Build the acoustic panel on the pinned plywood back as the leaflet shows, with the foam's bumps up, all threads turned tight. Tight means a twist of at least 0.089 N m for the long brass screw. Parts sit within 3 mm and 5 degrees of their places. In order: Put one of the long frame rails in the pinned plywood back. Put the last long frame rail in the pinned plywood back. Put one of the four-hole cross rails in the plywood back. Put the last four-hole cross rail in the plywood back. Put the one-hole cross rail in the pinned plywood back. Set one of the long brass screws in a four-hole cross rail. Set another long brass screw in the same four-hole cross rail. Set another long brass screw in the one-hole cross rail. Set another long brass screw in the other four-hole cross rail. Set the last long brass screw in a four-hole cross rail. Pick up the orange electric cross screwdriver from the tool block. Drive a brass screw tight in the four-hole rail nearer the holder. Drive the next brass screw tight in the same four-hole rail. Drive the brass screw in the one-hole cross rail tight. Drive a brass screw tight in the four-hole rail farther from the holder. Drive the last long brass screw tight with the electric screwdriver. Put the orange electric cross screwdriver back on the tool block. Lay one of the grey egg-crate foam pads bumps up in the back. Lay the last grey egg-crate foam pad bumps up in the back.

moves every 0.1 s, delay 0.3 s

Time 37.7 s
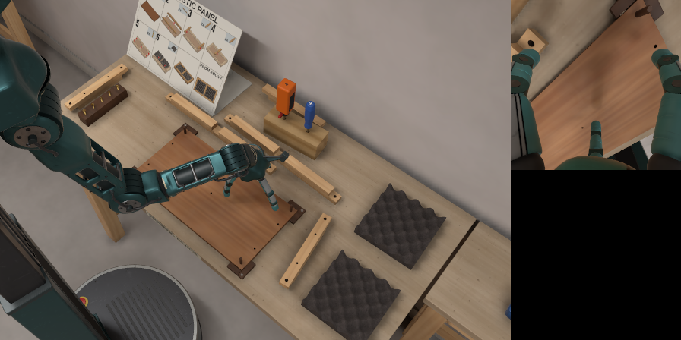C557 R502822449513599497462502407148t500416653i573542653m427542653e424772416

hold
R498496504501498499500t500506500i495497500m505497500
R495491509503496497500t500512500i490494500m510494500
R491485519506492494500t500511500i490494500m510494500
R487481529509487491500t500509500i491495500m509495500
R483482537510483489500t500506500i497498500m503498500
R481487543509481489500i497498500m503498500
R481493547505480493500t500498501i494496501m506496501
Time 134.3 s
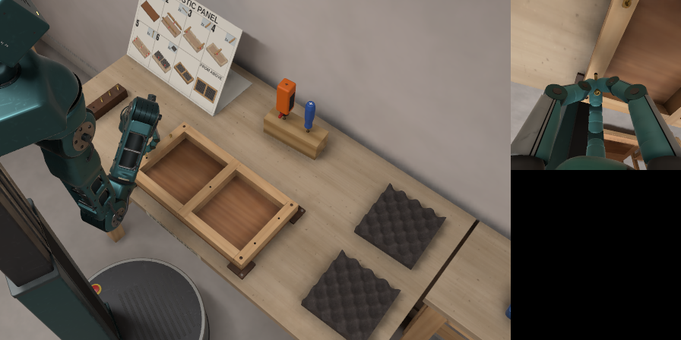C557 R421815477500600500563500422000t500494652i507504652m493504652e406793414

R500503500i490495494m511495493
R500503500i490495494m511495493
Ri490495494m511495494
Ri490495494m511495494
Ri490495494m511495494
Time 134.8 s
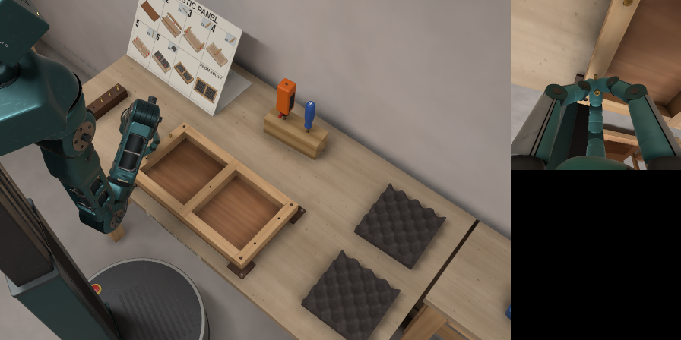C557 R421817477500600500563500422000t500494652i507504652m493504652e406793413

Ri490495494m511495493
R500501500i490495494m512495493
R500505501i490495494m512495493
R500510501i490495494m511495494
R499512500i490495494m511495494
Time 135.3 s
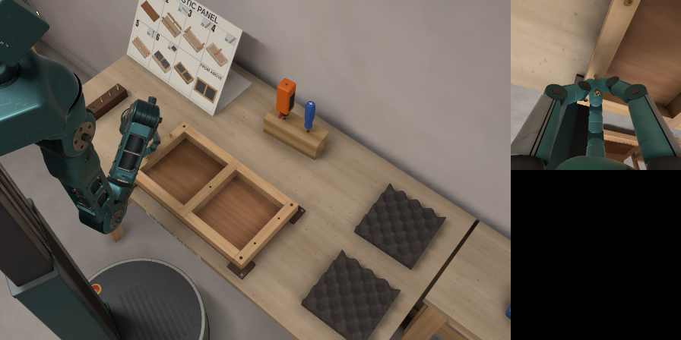C557 R421817477500600500563500422000t500494652i507504652m493504652e406793413

R499512500i490495494m511495494
Ri490495494m512495493
R500502500i490495494m512495493
Ri490495494m512495493
Ri490495494m512495493
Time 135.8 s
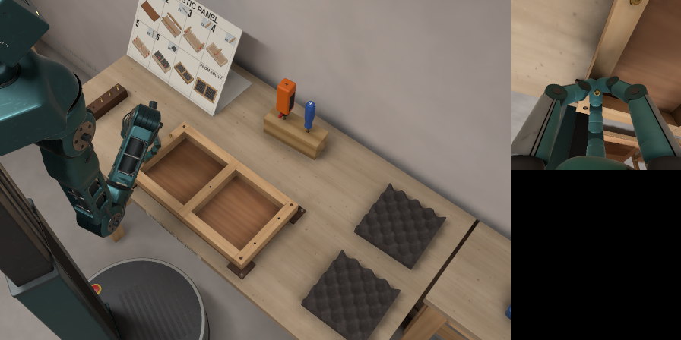C557 R421822477500600500563500422000t500494652i507504652m493504652e405792411

Rt500505497i492496496m509497495
Rt500502499i497499499m503499499
Rt500499500i501500500m499500500
Rt500499500i501501500m499501500
Rt500498500i502501500m499501500
Rt500498500m498501500
Rt500493500i505503500m495503500
Rt500489500i508504500m492505500
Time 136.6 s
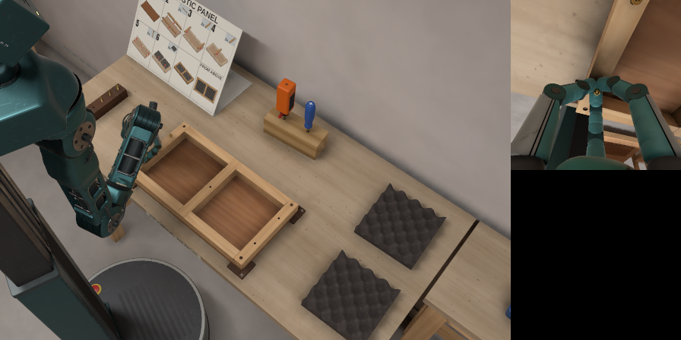C557 R421822477500600500563500422003t500492652i509505652m491505652e404792410

hold
hold
hold
hold
hold
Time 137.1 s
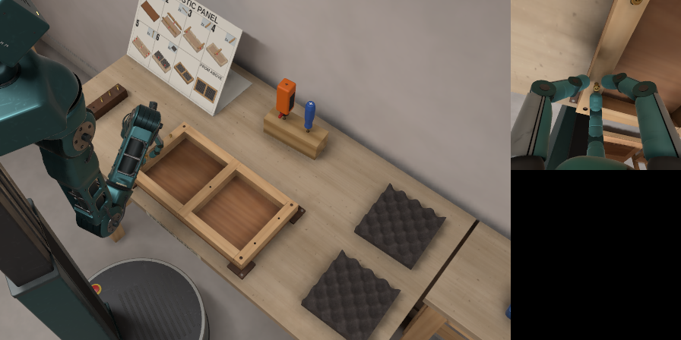C557 R421822477500600500563500422021t500481652i516509652m484509652e404792410

hold
R500491500
R498482503502500500500
R491480515510500501500
R483483528518500502500
R477489537523500502500
R474494543524500501500
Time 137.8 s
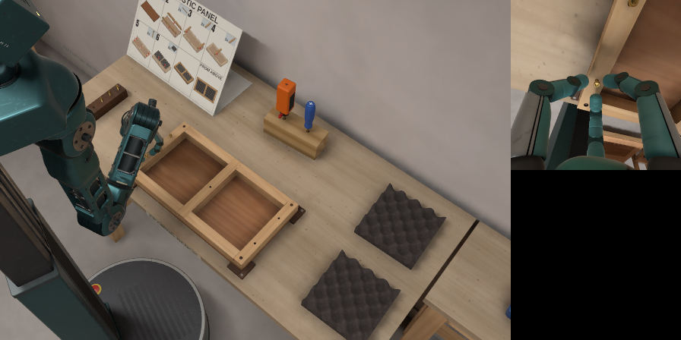C557 R420819478500600501563501422024t500480652i517510653m482510652e405793412

R473497544520500501500
R473497546515500501500
R472499546507499501500
R470501546499498501500
R468504545489498501500
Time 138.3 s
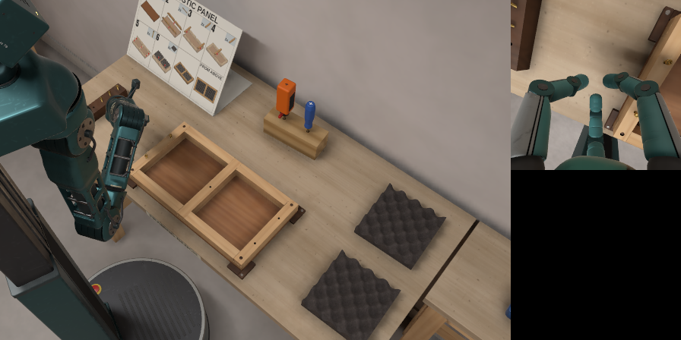C557 R408813499498593537563530428024t500480652i517510653m482510652e404792407

R465506544482498500500
R463507539478500499500
R464508533478502498500
R472507524483502497500
R481505515489501498500
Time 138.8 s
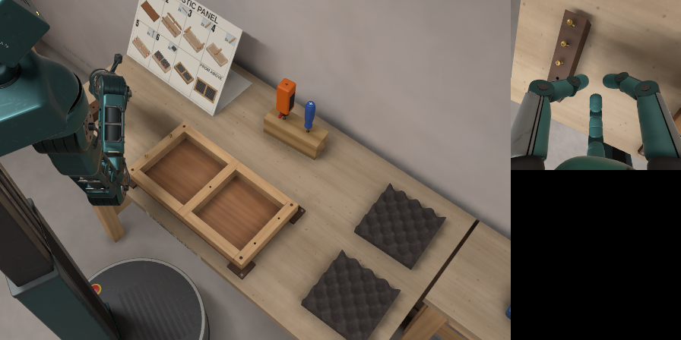C557 R391814523496596528564524427024t500480652i517510653m482510652e406790434

R491503506495501499500
hold
R500500500
hold
R500501500
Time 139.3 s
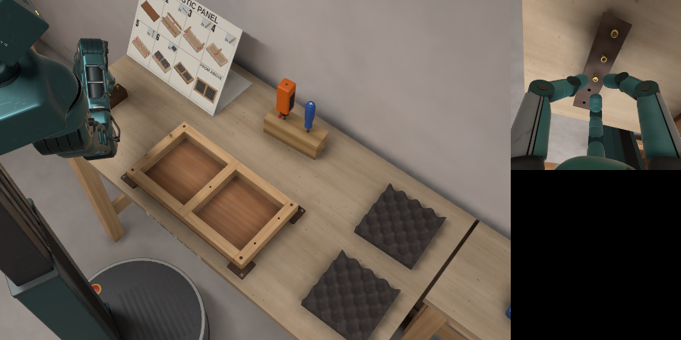C557 R378818534500600500563500422024t500480652i517510653m482510652e399780458

R500507500
R500513500
R500515499
R500514499
R500509500
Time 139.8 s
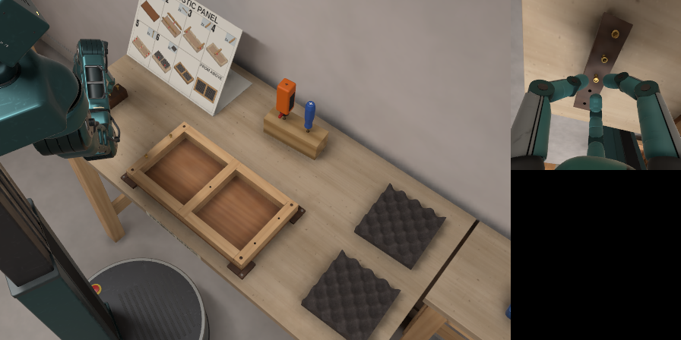C557 R378819534500600501563500422024t500480652i517510653m482510652e399780458

hold
hold
hold
Rt500504500i496497500m504498500
hold
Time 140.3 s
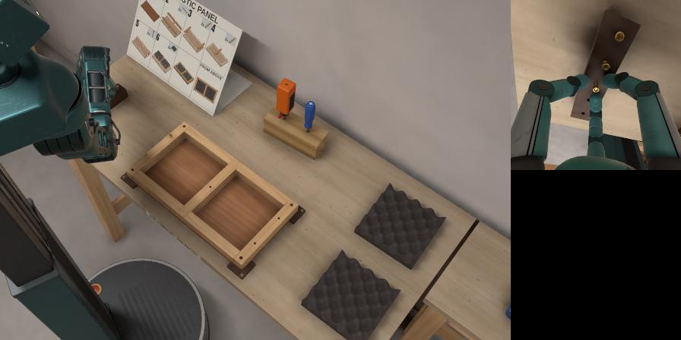C557 R378825534500600500563500422024t500480652i517510653m482510652e399781456

Rt500504500i495497500m504498500
Rt500504500i495497500m504497500
Rt500504500i495497500m504498500
Rt500504501i495497500m504497500
Rt500504501i495497500m505497500
Rt500505500i495497500m505497500
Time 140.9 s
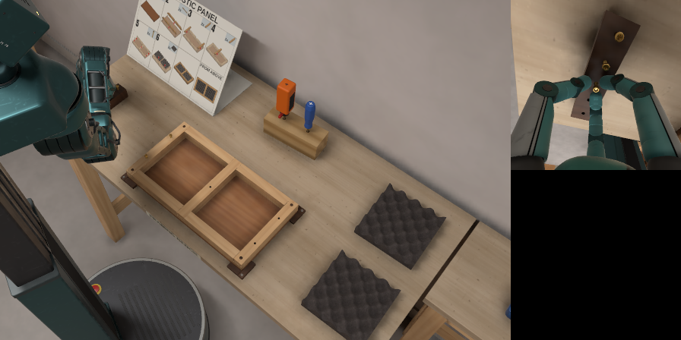C557 R378825534500600501563500422013t500485652i512507653m486508652e399781456

Rt500502498i496498498m503498498
Rt500507497i491495495m508495496
Rt500509495i488493492m511493493
Rt500508496i490494494m510494494
Rt500506498i493496496m508495496
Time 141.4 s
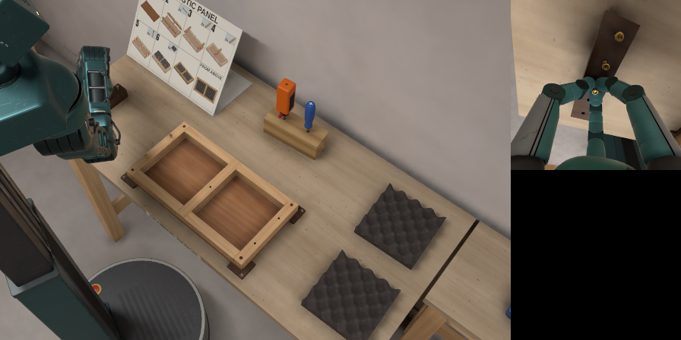C557 R378825534500600501563500422002t500490653i507504653m491505653e399781456

R500500500i493496496
hold
Rt500506497
hold
R500495500
R500487500
R502480499
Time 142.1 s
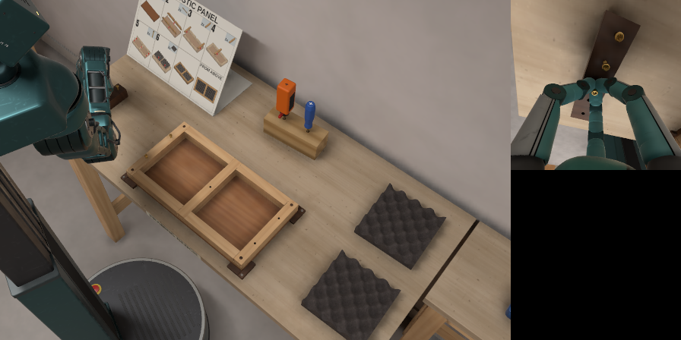C557 R378825534500600501563500422000t500491653i505503652m492505653e399781456

R504477497499501500500
R513480490499503500500
R526485479500506500500
R536490470500508500500m509495495
R540491466500510500500t500507496i491495495m510494494
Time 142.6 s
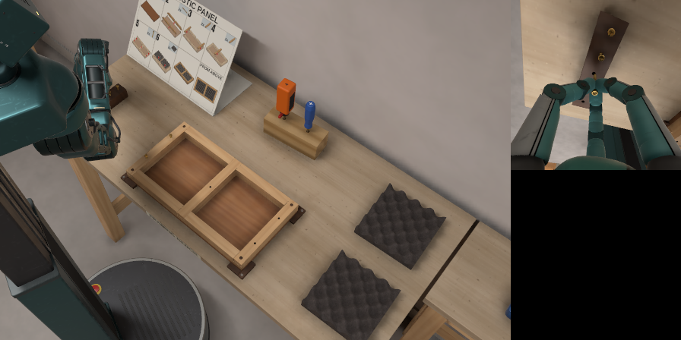C557 R380816533500600500562500421000t500491652i505503652m492504653e399780457

R542492465499511500500t500508495i490494494m511493493
R542493465499511500500m511493493
R541493465499511499500m511493493
R541492464499511499500m511493493
R540492464499512500500m511493493
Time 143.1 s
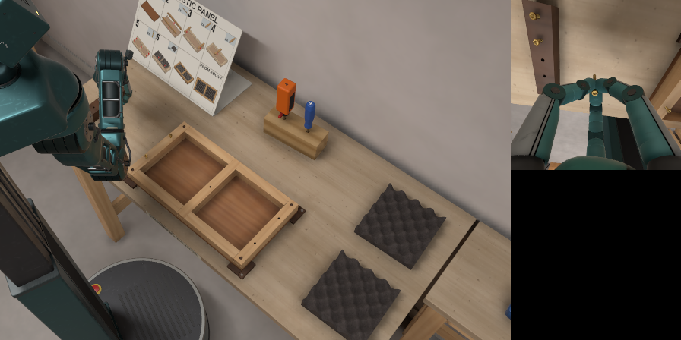C557 R400810516500600501547501412000t500492652i505503652m492504652e406787445

R540493463499512500500
R541494463499512500500
R541496463499511500500
R541499464499511500500
R542501464500511500500
